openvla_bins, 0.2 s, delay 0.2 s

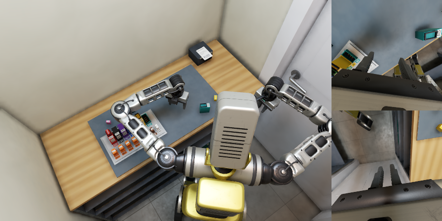R 487 -11 1244, 7 48 88, -60 -68 42, 20. L 63 -32 1325, 6 47 88, 93 31 -22, 70. Base. Camera 1301, -6 -48 -88

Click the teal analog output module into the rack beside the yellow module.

128 128 128 128 128 128 45 169 123 135 126 114 102 162 128 128 128
